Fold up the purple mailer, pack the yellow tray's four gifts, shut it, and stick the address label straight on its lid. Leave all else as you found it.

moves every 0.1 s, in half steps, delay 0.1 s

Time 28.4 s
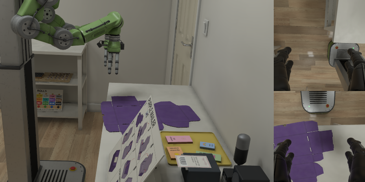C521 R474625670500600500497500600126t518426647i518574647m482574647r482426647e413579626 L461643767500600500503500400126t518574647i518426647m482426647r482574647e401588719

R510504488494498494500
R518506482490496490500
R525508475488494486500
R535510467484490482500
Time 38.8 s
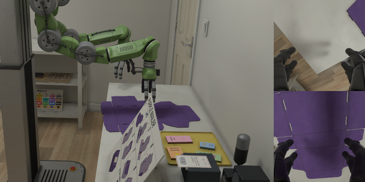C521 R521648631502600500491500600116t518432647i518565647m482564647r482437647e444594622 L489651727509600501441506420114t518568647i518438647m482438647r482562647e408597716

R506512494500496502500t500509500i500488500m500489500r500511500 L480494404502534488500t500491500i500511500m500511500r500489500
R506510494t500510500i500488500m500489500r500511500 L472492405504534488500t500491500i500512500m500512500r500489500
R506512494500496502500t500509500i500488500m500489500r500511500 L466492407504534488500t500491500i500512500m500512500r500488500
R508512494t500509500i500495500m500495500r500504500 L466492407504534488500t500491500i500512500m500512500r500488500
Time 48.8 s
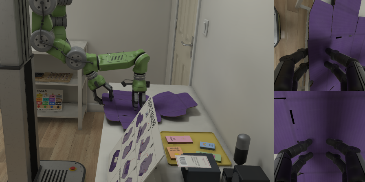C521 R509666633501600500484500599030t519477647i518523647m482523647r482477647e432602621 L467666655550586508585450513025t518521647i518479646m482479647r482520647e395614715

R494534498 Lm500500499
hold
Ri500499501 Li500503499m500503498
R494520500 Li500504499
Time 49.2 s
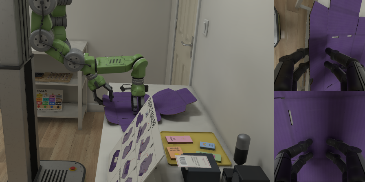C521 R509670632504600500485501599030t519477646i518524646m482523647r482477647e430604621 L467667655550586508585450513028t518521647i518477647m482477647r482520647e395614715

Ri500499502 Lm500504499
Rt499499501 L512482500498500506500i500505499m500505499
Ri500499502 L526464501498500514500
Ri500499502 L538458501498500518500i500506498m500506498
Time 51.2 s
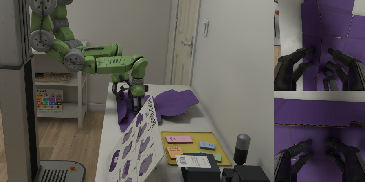C521 R509670632504600500484501599028t518477646i518521646m482523647r482477647e430604621 L489660658524597503596475515035t518527647i518476646m482476646r482526647e413609702

L448502491500500508500
Ri500508503 L464508493500500508500m500499500
Rt501501500 L486506498m500501500
Ri500508503 Lm500502500
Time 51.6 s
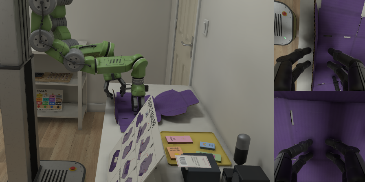C521 R509670632504600500484501599027t518478647i518521646m482523647r482477647e430604621 L479658657522598503596478515038t518527647i518473646m482471647r482527647e408609704

Ri500509503 L500502500500500502500
hold
Rt501500500 Lt500498500i500501500m500502500r500498500
Ri500510503 L498502502t500495500i500505500m500506500r500495500
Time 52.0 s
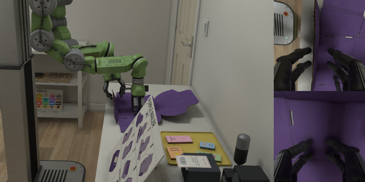C521 R509670632504600500484501599027t518478647i518521646m482523647r482477647e430604621 L479659656521598503597479515038t518527647i518473646m482473647r482527647e408609704

L496502500500502502500t500495500
Ri500511503 L494502500500504504500t500495500i500505500m500506500r500495500
L494504500500504504500t500495500i500505500m500506500r500495500
Ri500512504 L494504500500504504500t500495500i500505500m500506500r500495500
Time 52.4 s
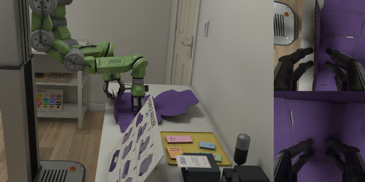C521 R509670632504600500484501599027t518478646i518521646m482523647r482477647e430604621 L478659657520598503597480514028t518522647i518478646m482478647r482522647e408609704

L496504500t500495500i500505500m500506500r500495500
Rt501499501i500512504 L496504500500504502500t500495500i500505500m500506500r500495500
R492520502i500513504 L494504500500504502500t500495500i500505500m500506500r500495500
R490500500500508500500 L494502500498504504500t500495500i500505500m500506500r500495500
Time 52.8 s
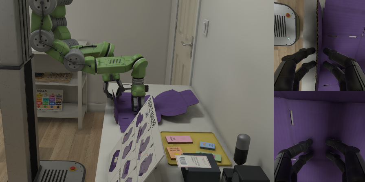C521 R509670632504600500484501599027t519478646i518521646m482523647r482477647e430604621 L477660656518598502598482511016t518515647i518484647m482485647r482516647e408609704

R490476498500514500500i500514504 L496502502t500495500i500505500m500506500r500495500
R492472512500514498500 L496502518500504502500t500495500i500505500m500506500r500495500
R493480532t499500500i500497499 L495498538t500495500i500505500m500505499r500495500
R491494546500504500500t499500499i500491497 L497498550500504500500t500499500i500505500m500501499r500495500
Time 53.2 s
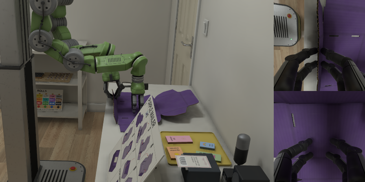C521 R508667633504600500491500600041t519477647i518534650m482523647r482477647e429603621 L476661658516599501598484509004t518509647i518489647m482492647r482511647e407609705

R493498548500504500500i500490497 L497500554t500500499i500505500r500495500
R495500548 L499502554500502500500t500488494i500515492m500518491r500485492
R495500548502502500500 L499500552500504500500t500475486i500530480m500536478r500469480
R495498548502504500500 L499500550t500465476i500541465m500548461r500459465
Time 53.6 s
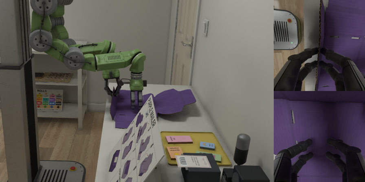C521 R507666642504600500494501600031t518477646i518524647m482523647r482477647e429602624 L476660669516599501599484507000t518509647i518494647m482491647r482506647e402610710

R495498546500504500500i500499500 L499500550502502500500i500541466
R493498546 L499502552502502500500
R493500546500502500500 L499500550500504500500t500468478r500460467
R495510532 L497500534
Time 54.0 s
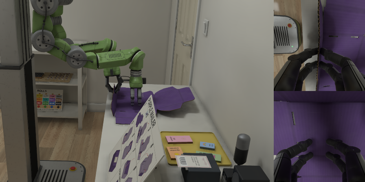C521 R506666652504600499496501600030t518477646i518523647m482523647r482477647e430601627 L476660679515599500599485504000t518506646i518494646m482493647r482505645e398610713

R498522512502502500500 Lt500472482i500537472m500541469r500464473
R498532500 L498500502t500488494i500518491m500520490r500483491
R500530498 Lt500501500i500500501m500501500r500500501
R496522498 Li500499500m500499500r500501500
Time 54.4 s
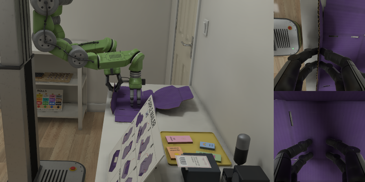C521 R506670657504600500497500600029t518477646i518522646m482523647r482477647e431602629 L476661684515599500599485503000t518507646i518494646m482493647r482505646e396610714

L500496498t500501499i500499499m500499499r500501499
Rt500500501 L498472500t500501499i500499499m500499499r500501499
R496520496 L494438500t500504499i500496499m500496499r500504499
Ri500502502 L500432508496494498500t500510500i500489499m500489499r500511500e504488498
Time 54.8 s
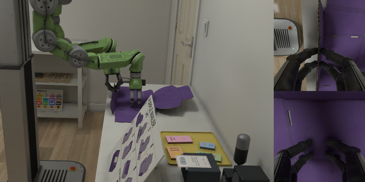C521 R506670657504600500497500600029t519477646i518522645m482523647r482477647e432601629 L475658684516599500599484503002t518509646i518491646m482490647r482508646e396610714

L512446516490486500500t500515501i500484500m500484499r500516501e506494498
Rt499500502 L525466527484480500500t500517501i500482501m500483500r500518501
Ri500502502 L535478535480476500500t500511501
L537486539478474499500
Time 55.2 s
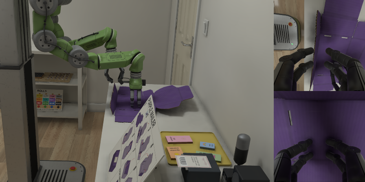C521 R506670657504600500497500600029t519477646i518522646m482523647r482477647e432601629 L477647687517598494598484513032t518524646i518477646m482476646r482523646e397608714

R496522498500500498500i500502502 L539486539478472501500r500503500
L539490537478472501500
L541492535478472503500
L541494533478474503500
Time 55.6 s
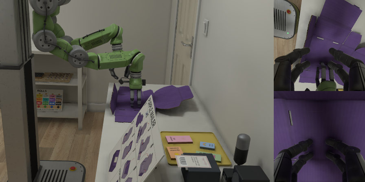C521 R506670657504600500497500600029t519478647i518523646m482523647r482477647e432601629 L485644695519596481593488534043t518529647i518470646m482470646r482530646e401607714

L541496533478474503500
L541500531478474505500
L541502527478474507500
Rt499499501i500503502 L541504525480474512500
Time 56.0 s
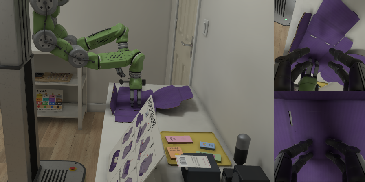C521 R506670657504600500497500600029t519478647i518522646m482523647r482477647e432601629 L494643702520593469585499553043t518529647i518470646m482470646r482530646e408606716

L543508523480474514500
L546512519482474516500
Rt499499500 L544514517482474518500
L544516517484474518500
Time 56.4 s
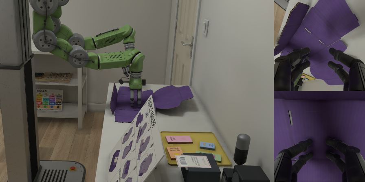C521 R506670657504600500497500600029t519477647i518522646m482523647r482477647e432601629 L503644706517589459572517567043t518529647i518470646m482470646r482530646e418603719

Rt499499500 L544520515484474518500
Ri500504503 L546520513484476518500
L546522513484476518500
Ri500505503 L546522513484476520500
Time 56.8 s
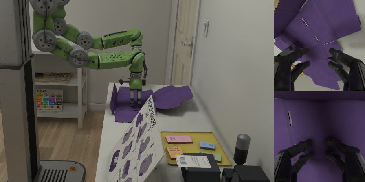C521 R506670657503600500497500600029t519477646i518522646m482523647r482477647e432601629 L512648709513585450555535575043t518529647i518470646m482470646r482530646e429600723

L544522513483476522500
Rt499500501i500506503 L544520513485476522500
L544520513485476522500
L546520513485478522500
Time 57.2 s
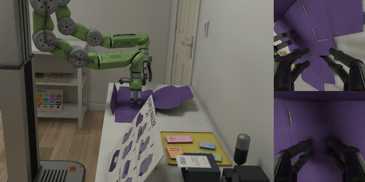C521 R506670657503600500497500600029t519477646i518522646m482523647r482477647e432601629 L521653712509580441535553578043t518529647i518470646m482470646r482530646e442595728

Ri500507503 L544520513485478522500
L530514509492484514500
Rt498500501 L512506502
hold
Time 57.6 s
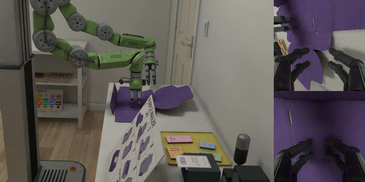C521 R506670657503600500497500600029t519477647i518522646m482523647r482477647e432601629 L530656715507575434515564575043t518529647i518470646m482470646r482530646e455588733

Ri500508503 L500500498502500500500
hold
Rt499499501 L502500498
hold
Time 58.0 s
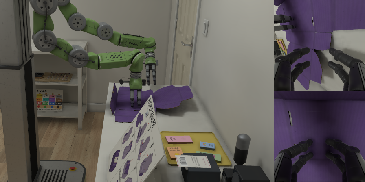C521 R506670657503600500497500600028t518478647i518522646m482523647r482477647e432601629 L530656715507576435514564576043t518529647i518470646m482470646r482530646e455588733

Rt500498501
R494522498 L498500500
R492522498i500508503 L494500500 B502503497
R488522498500498498500 L488500502500498500500 B504506493
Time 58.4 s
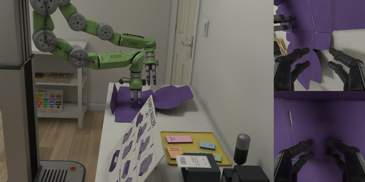C521 R506670657503600500497500600028t518477647i518522646m482523647r482477647e432601629 L530656715507576435514564576043t518529647i518470646m482470646r482530646e455588733

R484522498500496498500i500509503 L484502504500496500500 B506508490
R484522500498496498500 L482502506498496500500 B507509490
R484522498498496498500 L482500504498496500500 B506508490
R488522498t500498501 L486502502 B504506493
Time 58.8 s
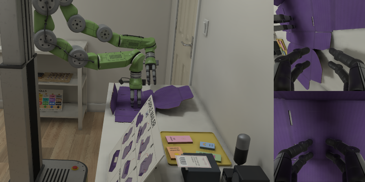C521 R506670657503600500497500600028t518477647i518522646m482523647r482477647e432602630 L530656715507575435515564575043t518529647i518470646m482470646r482530646e454591734

Ri500510503 B502503496
Rt501498500 L498498496
Ri500511503
hold
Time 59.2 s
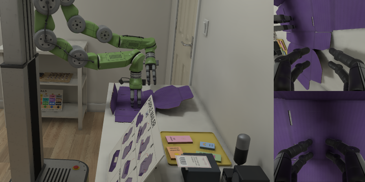C521 R506670657504600500497500600029t518477646i518522646m482523647r482477647e431602631 L530656715507575434515564575043t518529647i518470646m482470646r482530646e454592734

hold
Ri500511503
Rt500498501
hold
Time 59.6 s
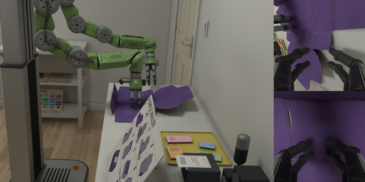C521 R506670657504600500497500600029t519477646i518522646m482523647r482477647e431602631 L530656714506575434515564575043t518529647i518470647m482470646r482530646e454592734

Rt500498502i500511504
hold
Ri500511504
R500506498500500500500i500511504 L504508498t500504500i500497500m500497500r500504500
R498516498500500498500 L512530494498502498500
R496524498i500511503 L518542488498504498500r500503500
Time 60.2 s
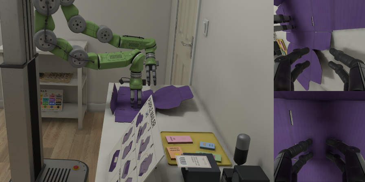C521 R506670657503600500496500600032t519476648i518524647m482523647r482477647e432602631 L531658714506575434515564575047t518531647i518469646m482469646r482531646e454592734

R492526498500502496500 L514538482498504498500
Rt500500499 L510526476498504496500i500499500
L503514468
Rt500501500i500509503 L503504460
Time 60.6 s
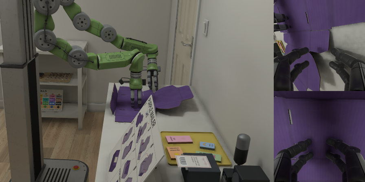C521 R506670657505600501497500600032t519475647i518524647m482523647r482477647e431602631 L533665710505573432519566573049t518533647i518467646m482467646r482533646e460591734

L499500452
Rt500502500 L497500450496500496500
Rt500502500 L497500452494500492500
L495500458492500486500
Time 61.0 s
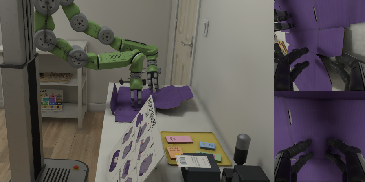C521 R506670657504600501497499600032t519475647i518524646m482523647r482477647e431602631 L533665700507572431520566572050t518533647i518467646m482467646r482533646e458593730

Rt500503500 L491500466492500478500t500501500
L490496470492502478500
Ri500508503 L491492466494506494500
Rt500504500 L491492464494510504500t500504500i500496500m500496500r500504500
